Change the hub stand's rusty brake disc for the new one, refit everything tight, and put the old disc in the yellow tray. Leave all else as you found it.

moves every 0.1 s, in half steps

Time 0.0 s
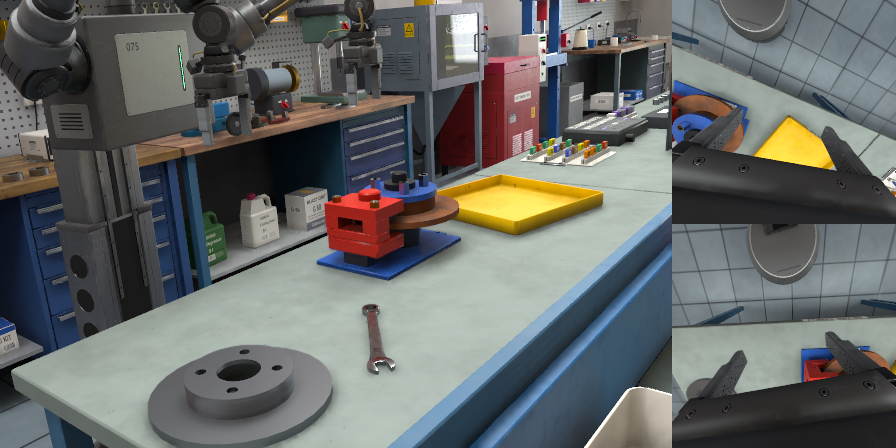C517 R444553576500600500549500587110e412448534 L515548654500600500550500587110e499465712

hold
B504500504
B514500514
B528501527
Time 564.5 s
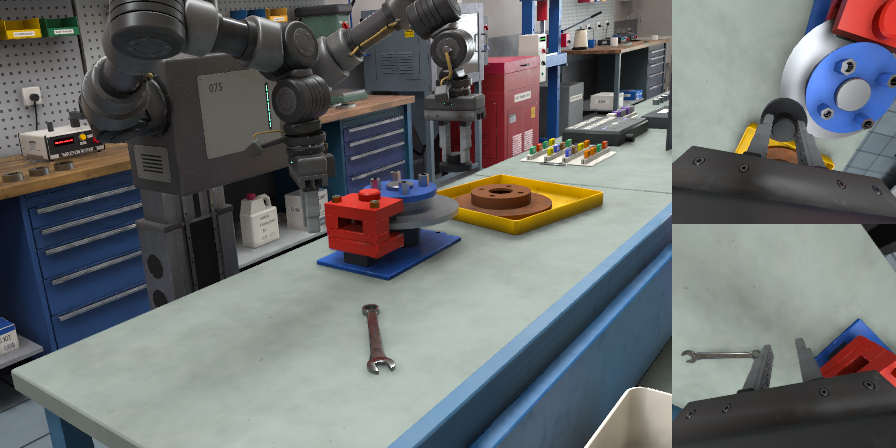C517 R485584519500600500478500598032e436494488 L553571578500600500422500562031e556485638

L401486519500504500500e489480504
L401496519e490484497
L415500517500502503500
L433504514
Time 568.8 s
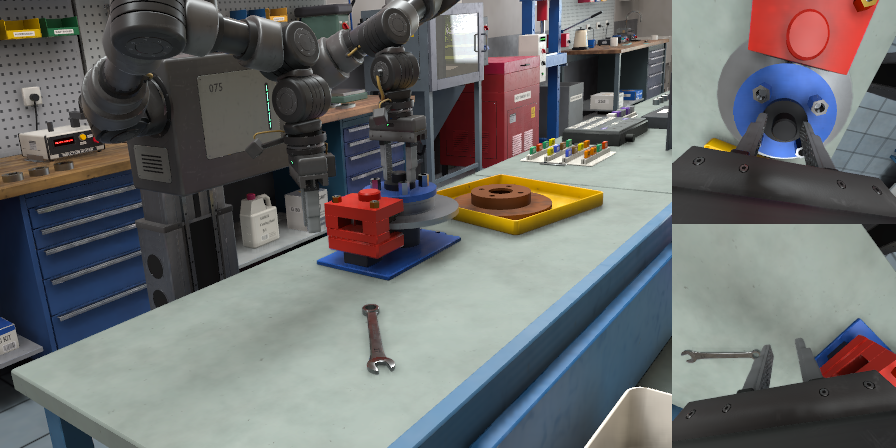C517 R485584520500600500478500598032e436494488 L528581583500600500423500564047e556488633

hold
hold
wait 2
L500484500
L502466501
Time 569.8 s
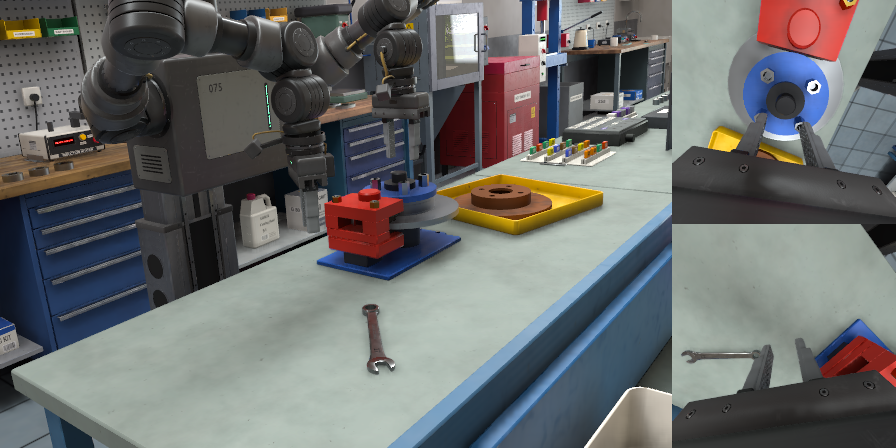C517 R484584519500600500478500598032e436494488 L531569588500600500423500564053e555481643

R502500501 L555462576e506482599
L557460580e493470603
L557458580e487476601
L552462573e488488590
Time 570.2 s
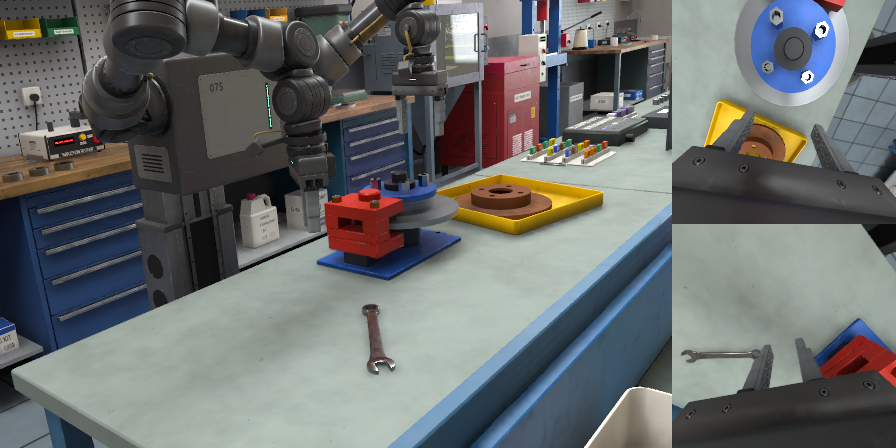C517 R485584520500600500478500598032e436494488 L543560605500600500423500564080e554477665

L538474555e486488563
L526482535e482482539
L513492515e486486517
Le495494503
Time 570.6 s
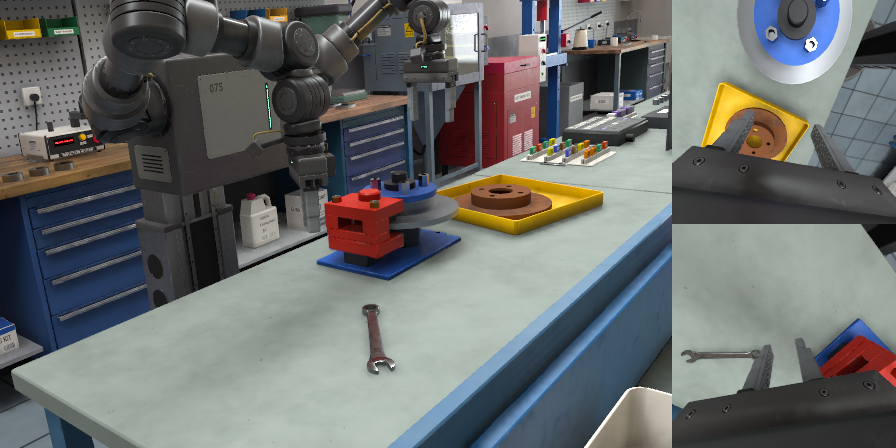C517 R485584520500600500478500598032e436494488 L549556614499600500423500564080e551475675

hold
L500500500
hold
hold
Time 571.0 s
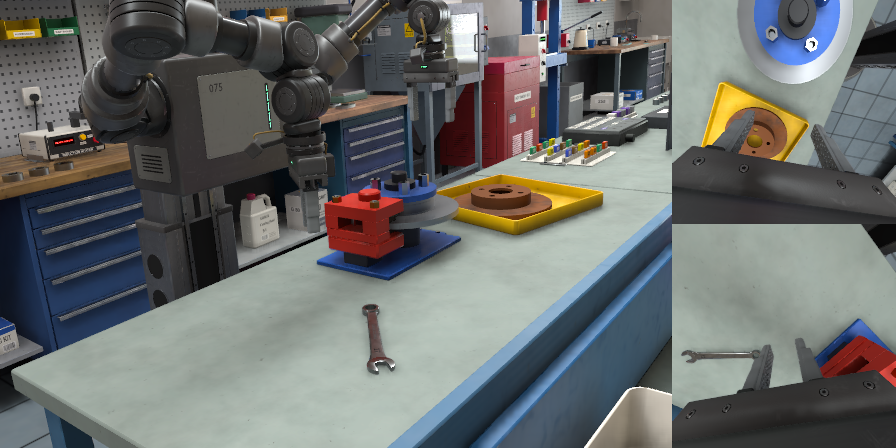C517 R485584519500600500478500598032e436494488 L550556614500600500423500564080e551474675

hold
hold
hold
hold
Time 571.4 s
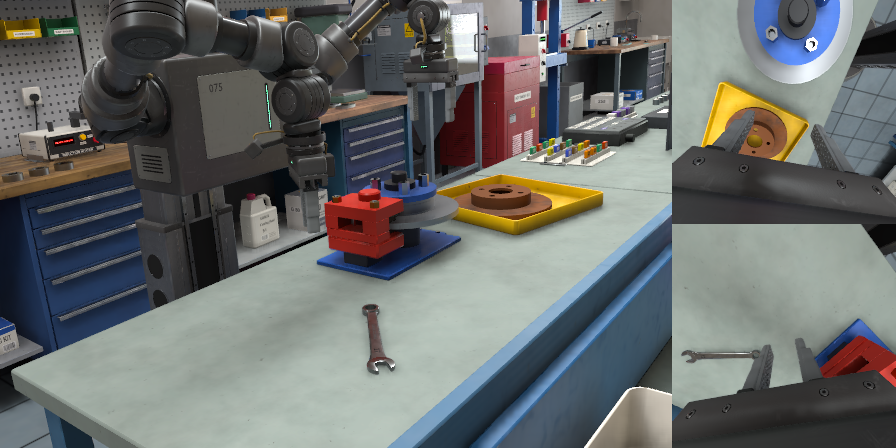C517 R485584519500600500478500598032e436494488 L549556613500600500423500564080e551474675

hold
hold
hold
hold
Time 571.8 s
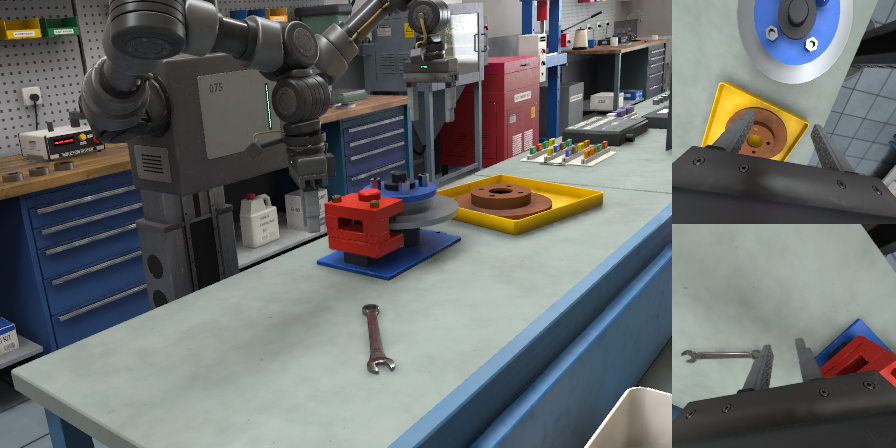C517 R485584520500600500478500598032e436494488 L550556614500600500423500564080e551474675

done
